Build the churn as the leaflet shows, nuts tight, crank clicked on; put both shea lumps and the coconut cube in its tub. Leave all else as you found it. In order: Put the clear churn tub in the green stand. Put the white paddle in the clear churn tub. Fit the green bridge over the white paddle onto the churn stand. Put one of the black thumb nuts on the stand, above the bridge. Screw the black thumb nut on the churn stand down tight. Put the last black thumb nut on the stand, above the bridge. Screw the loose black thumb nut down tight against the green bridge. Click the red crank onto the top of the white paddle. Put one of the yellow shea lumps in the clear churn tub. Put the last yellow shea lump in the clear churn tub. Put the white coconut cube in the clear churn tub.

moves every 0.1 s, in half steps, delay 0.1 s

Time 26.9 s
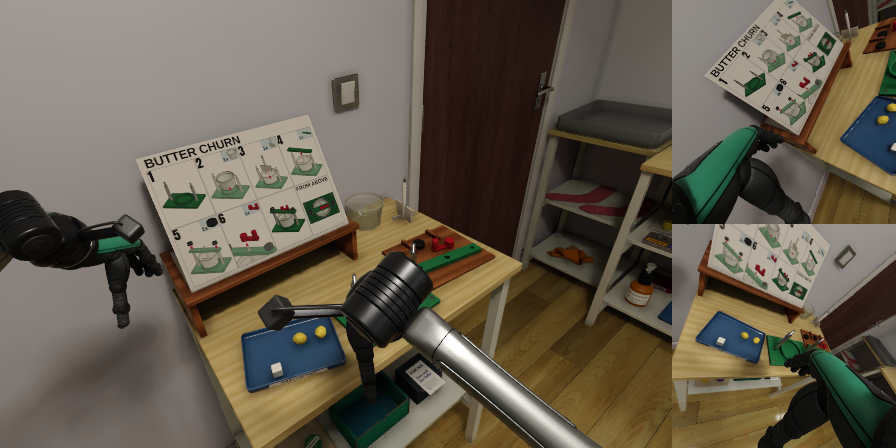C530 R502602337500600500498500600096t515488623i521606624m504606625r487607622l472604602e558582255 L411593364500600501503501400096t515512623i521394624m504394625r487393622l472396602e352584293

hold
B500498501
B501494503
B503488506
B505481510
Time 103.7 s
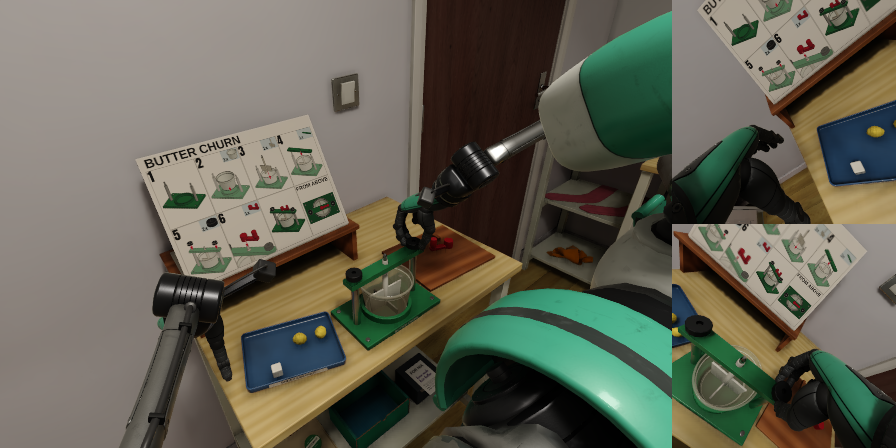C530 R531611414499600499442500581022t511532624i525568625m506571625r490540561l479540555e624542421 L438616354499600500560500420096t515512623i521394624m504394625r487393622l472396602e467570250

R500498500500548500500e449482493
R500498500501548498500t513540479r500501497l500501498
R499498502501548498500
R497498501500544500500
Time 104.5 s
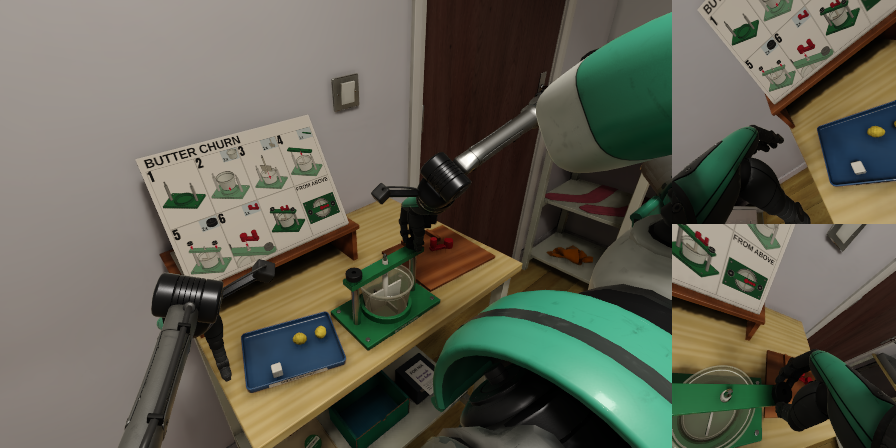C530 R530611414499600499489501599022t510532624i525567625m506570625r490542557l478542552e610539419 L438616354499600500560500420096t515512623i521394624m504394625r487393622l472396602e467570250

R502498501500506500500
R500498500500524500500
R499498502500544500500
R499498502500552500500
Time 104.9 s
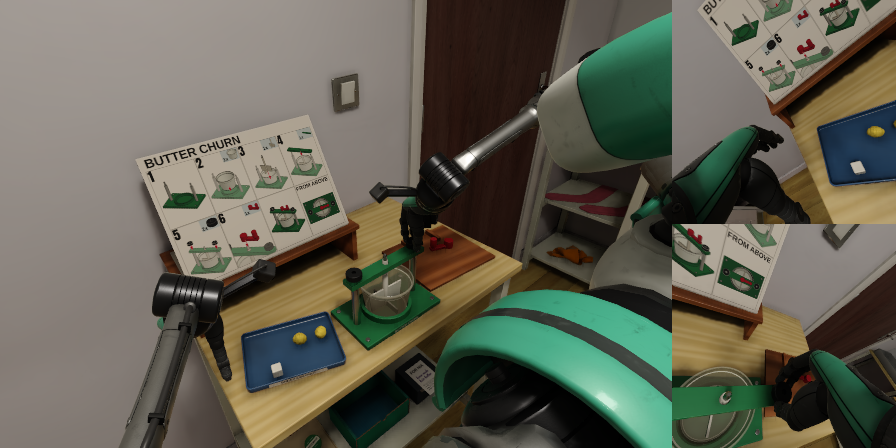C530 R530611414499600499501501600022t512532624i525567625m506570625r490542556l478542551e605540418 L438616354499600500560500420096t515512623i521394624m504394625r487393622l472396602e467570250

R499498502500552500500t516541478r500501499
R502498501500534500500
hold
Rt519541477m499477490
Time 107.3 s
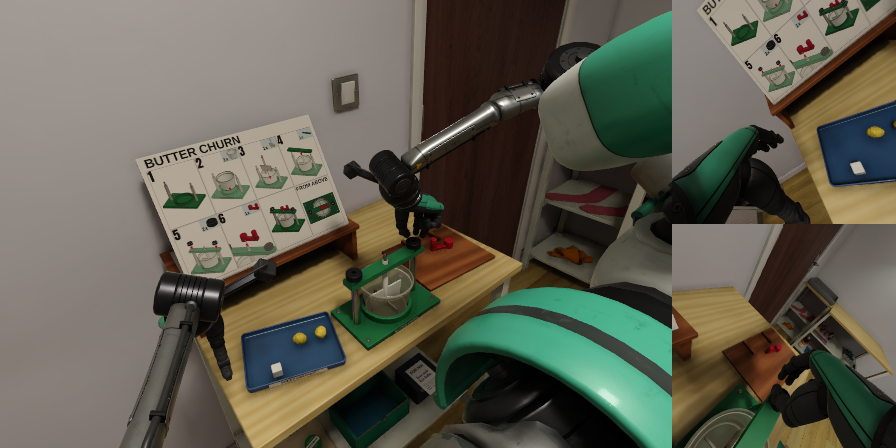C530 R530610417498600501566500575019t527545616i524578626m507578626r490541563l479539558e592536412 L439616355499600500559500420096t515512623i521394624m504394625r487393622l472396602e467570250

Rt481447506r500500502
Rt479448504r500500502
Rt485462501
R499504502498488499500t501508501
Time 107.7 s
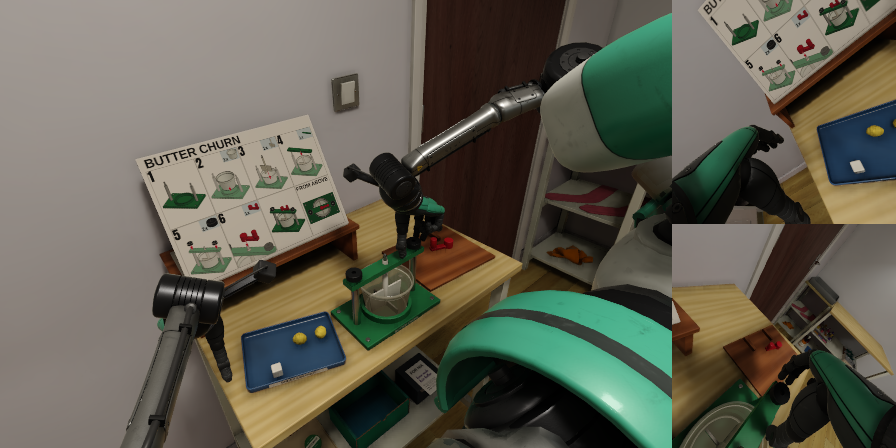C530 R529612414499600500564501577069t506493622i523577625m507577625r490541566l478539560e591536412 L438616354499600500560500420096t515512623i521394624m504394625r487393622l472396602e467570250

R502498505500480500500t508521503
R505496504500476500500t509521502
R504498502500472500500
R502498501500446500500
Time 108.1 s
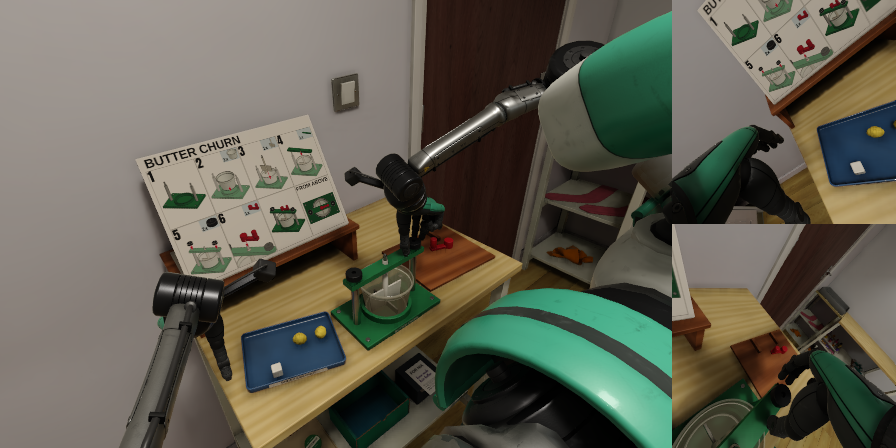C530 R530611415499600500551501586047t515515624i523577625m507577625r490541566l478539560e594535413 L439616354499600500560501420096t515512623i521394624m504394625r487393622l472396602e467570250

R502498501500418500500
R503498499500406500500e578490516
R503500499499404502500
R503500499498402499500e593508516
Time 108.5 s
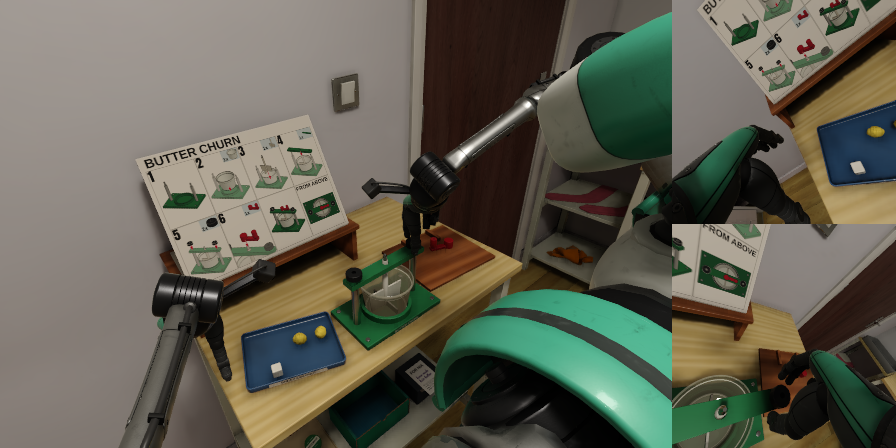C530 R530611415499600499487501599046t515516624i523577625m507577625r490541566l478539560e610534416 L439616354499600500559500420096t515512623i521394624m504394625r487393622l472396602e467570250

R501498498500402500500
R501500498499402502500
R502500501499404502500e587530505
R503500503500420500500
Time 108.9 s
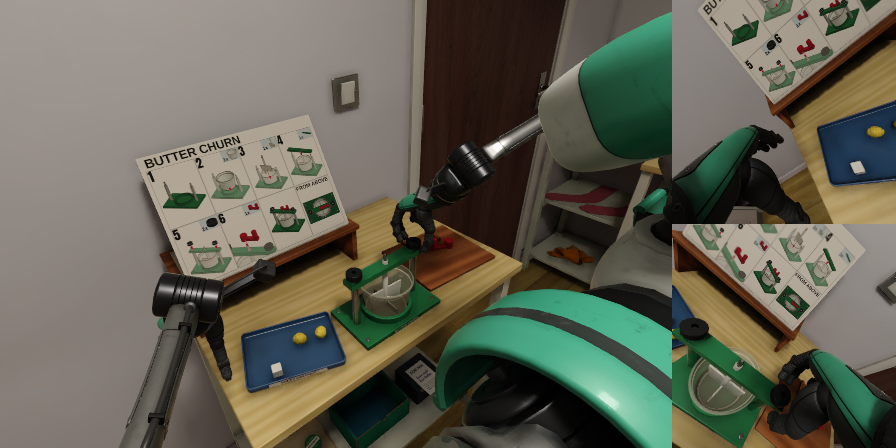C530 R530611415500600499424500565046t515516624i523577625m507577625r490541566l478539560e629539419 L439616354499600500560500420096t515512623i521394624m504394625r487393622l472396602e467570250

R501498503499442502500
R499498502499468502500
hold
R500500500
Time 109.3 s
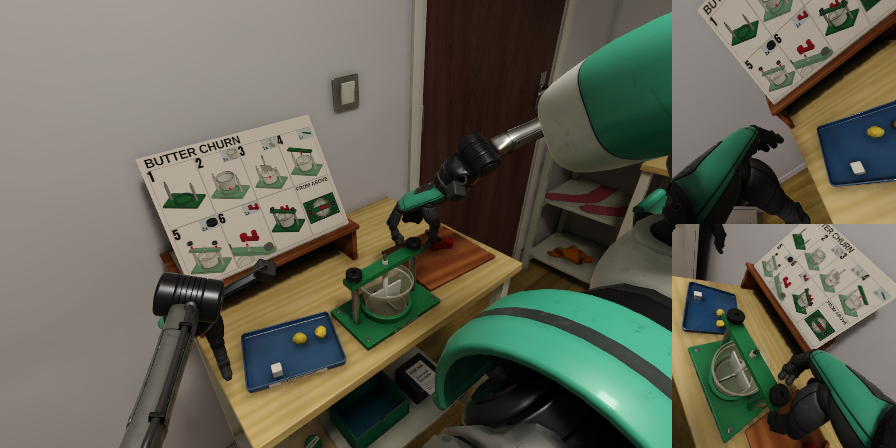C530 R530611416499600500409499541046t515516624i523577625m507577625r490541566l478539560e635541419 L438616354499600500560500420096t515512623i521394624m504394625r487393622l472396602e467570250

hold
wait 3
R503500499
hold
hold
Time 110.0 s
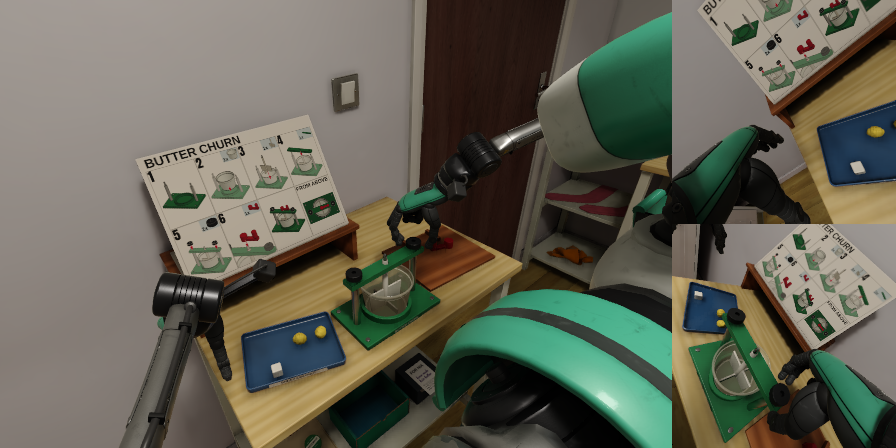C530 R531611416499600499409499542046t515516624i523577625m507577625r490541566l478539560e635542419 L439616354499600500560500420096t515512623i521394624m504394625r487393622l472396602e467570250

hold
R503500497498498499500t500503500i500495500m500495500
R506500496
R503500497t500503500i500495500m500495500
Rt500504500i500496500m500495500
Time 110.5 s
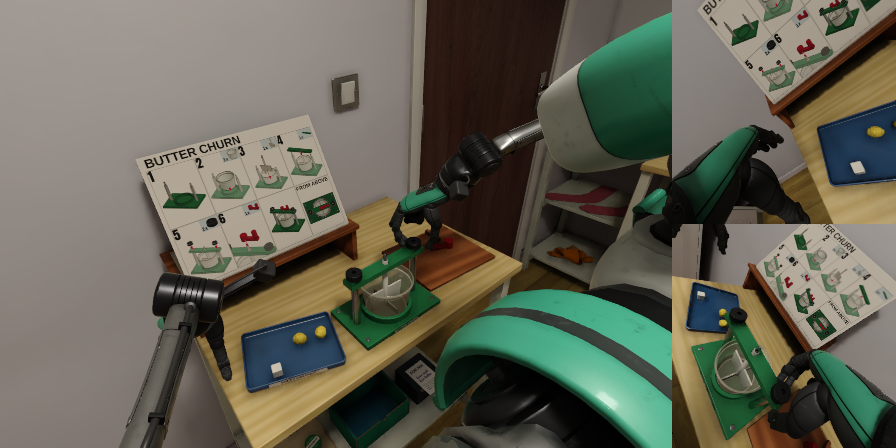C530 R531611415499600499409500541039t515519624i523573625m507573625r490541566l478539560e636542419 L439616354499600500560500420096t515512623i521394624m504394625r487393622l472396602e467570250

R501500498t500504500i500495500m500495500
Rt500504500i500501500m499500500
Rt500504500m500501500
Rt500504500
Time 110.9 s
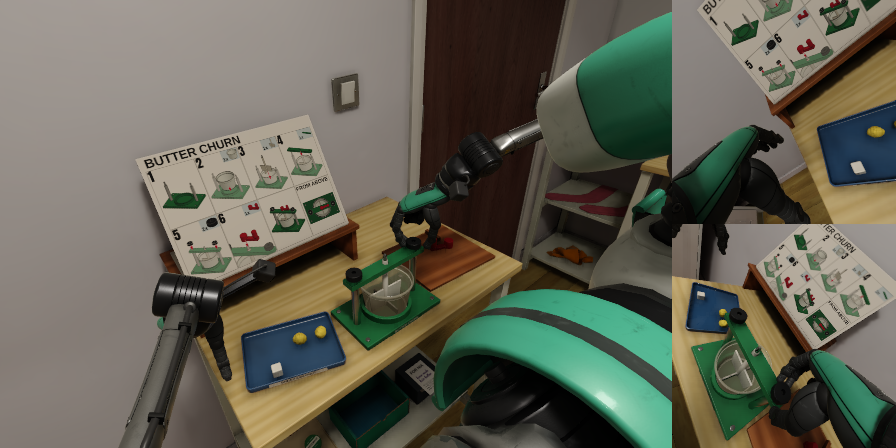C530 R531611415499600499409500541034t515523624i524572625m506572626r490541566l478539560e636542419 L438616354499600500560500420096t515512623i521394624m504394625r487393622l472396602e467570250

Rt500504500
R500500500500504500500t500504500
R500500500500520500500t500504500
R499500497500536500500t500504500
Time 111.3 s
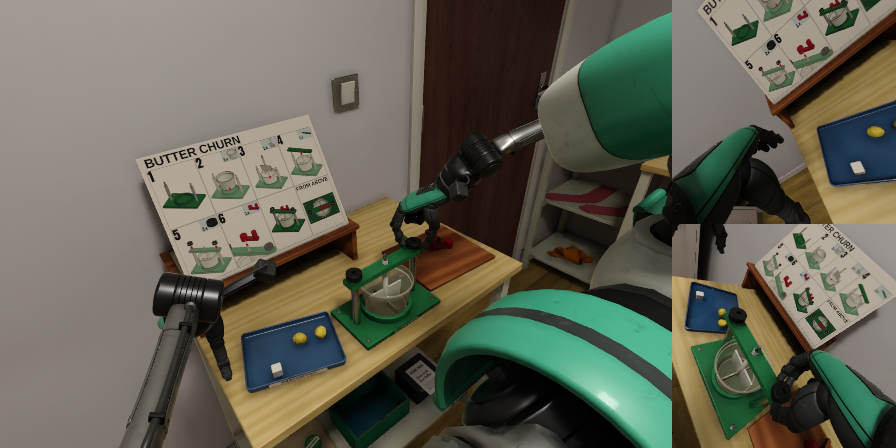C530 R531611415499600498412500547030t515528624i524573625m507573626r490541566l478539560e635541419 L438616354499600500560500420096t515512623i521394624m504394625r487393622l472396602e467570250

R499498497501544498500t500504500
R499498497501548498500e460476498
R498498499502548501500t500499500m500498499
R498500499502548501500t501514495i499492498m499491497r500500499l500500499
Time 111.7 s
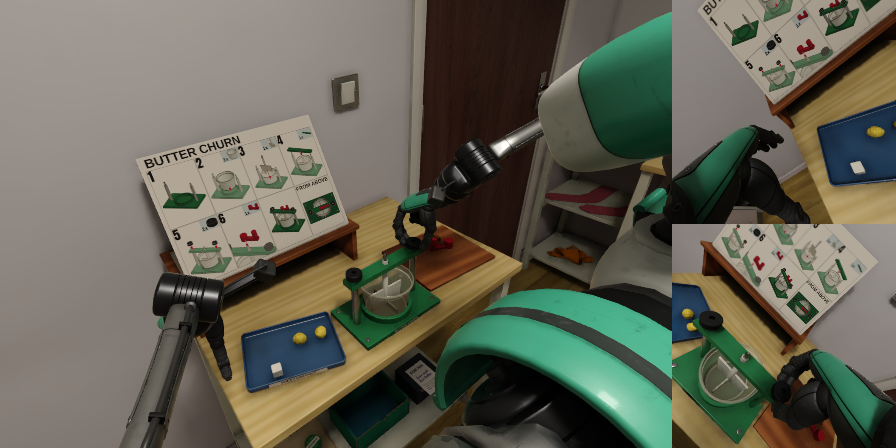C530 R531611415499600499433500574028t515530625i524573625m507573626r490541566l478539560e627537418 L438616354499600500560501420096t515512623i521394624m504394625r487393622l472396602e467570250

R496500498500546500500t504530487i498484496m499484494r500500497l501500497
R496500498500542500500t506540480i498479494m499479492
R498498499500526500500m499479492r500500497
R500498500500510500500t511539480r500500497l501500498
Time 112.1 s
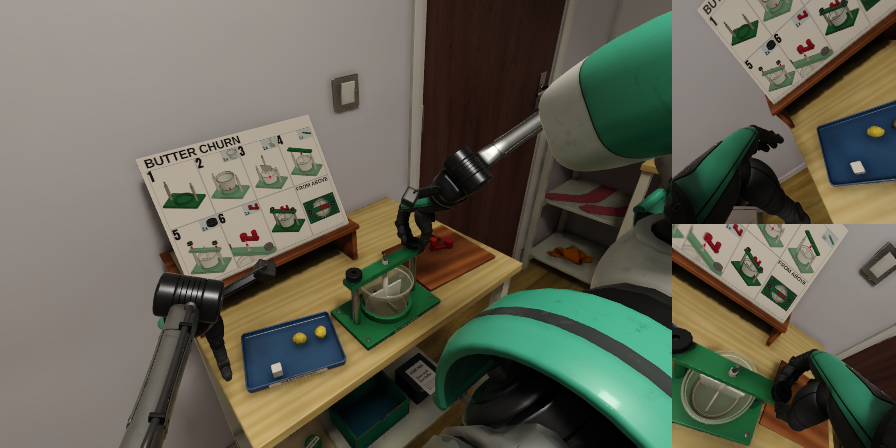C530 R530611414499600499456500590023t510533623i524570625m506571625r490541563l479539557e619535418 L438616354499600500560500420096t515512623i521394624m504394625r487393622l472396602e467570250

Rl500500498
Rt513538480r500500497l500500498
R500498500500504500500i496481494r500500497l500500498
R498498499500522500500e475490493
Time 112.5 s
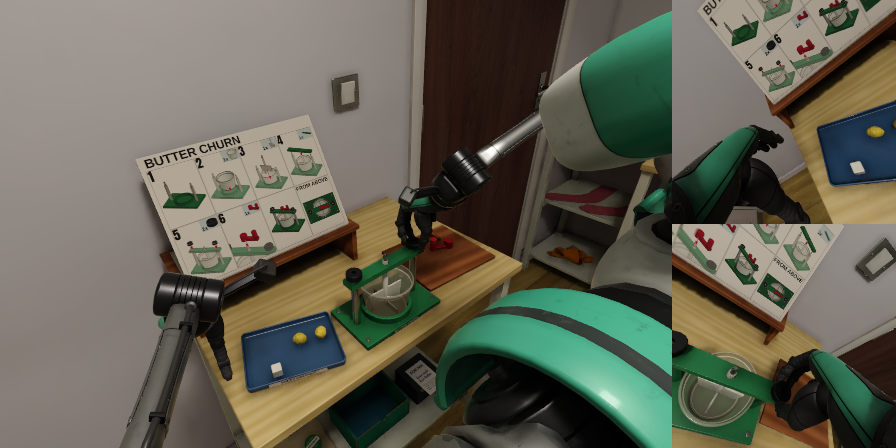C530 R531611414499600499457500591022t511533623i525570625m505570625r490540559l479539554e619535418 L439616354499600500559501420096t515512623i521394624m504394625r487393622l472396602e467570250

R496498500500542500500t513538480r500501498l500501498
R497498501501554498500
R499498502501552498500
R502498501500532500500t514539479m500479491r499501498l500501498
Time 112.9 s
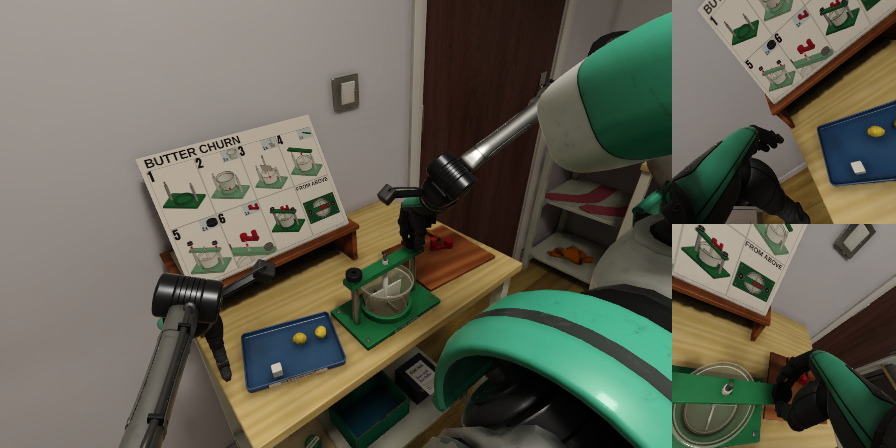C530 R530611414499600499490500599022t508533623i524568625m506571625r491541558l479540553e608534416 L438616354499600500560500420096t515512623i521394624m504394625r487393622l472396602e467570250

hold
R504498502t519538479m499478491r499501499
hold
Rt515530486i497487496m499483493r500501500
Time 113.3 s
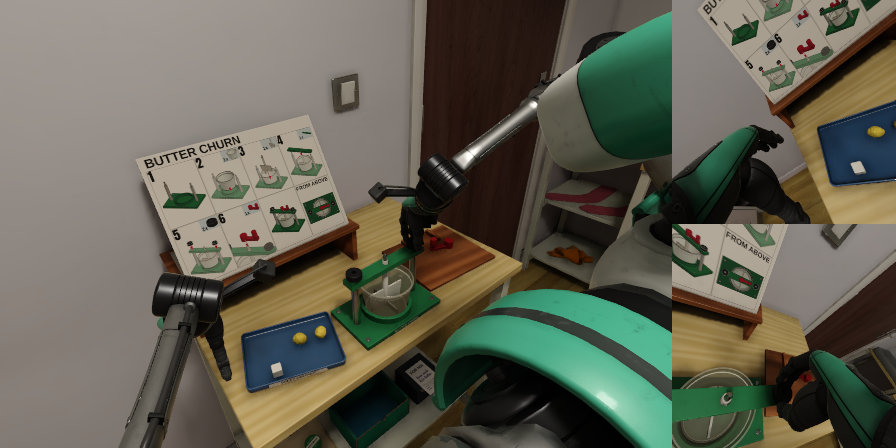C530 R529611414499600499494500600022t508533623i525568625m507571625r490542556l478541551e607534416 L438616354499600500560500420096t515512623i521394624m504394625r487393622l472396602e467570250

Rt505511497i499495499m500494498
Rt499500500i500501500m501500500r500499500
Rt500499500m500501500r500499500
Rt501499500i499502500m500502500
Rt501499500i499502500m500502500
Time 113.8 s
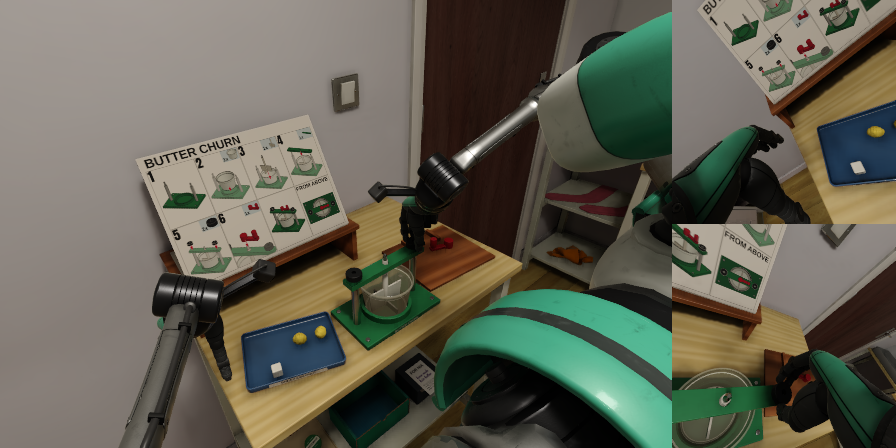C530 R530611414499600499495501600027t507530623i525570625m507573625r490542556l478541551e607534416 L438616354499600500559500420096t515512623i521394624m504394625r487393622l472396602e467570250

Rt502494500i500505500m500505500r500500501l500499501
Rt505489500i499507500m499503500r500498503l500499503
Rt506491501m499500500r500499506
Rt505495501i499501501m499497500r500499504l501499506
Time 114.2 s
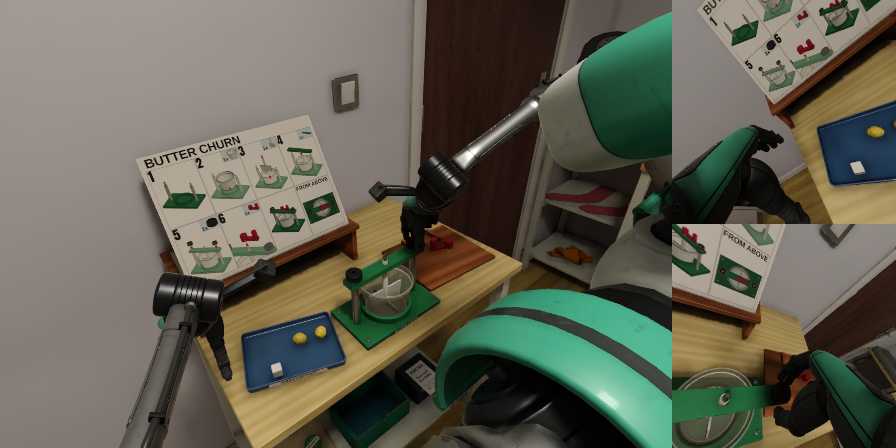C530 R530611414499600499495501600041t512521624i524577625m506577625r490540559l478540553e607533416 L439616354499600500559500420096t515512623i521394624m504394625r487393622l472396602e467570250

R500498500i500497501m500496500
R502486501i500495500r500501504
R507472505t501501500r500500504l500500502
R517462520498498499500r500501503l500500502
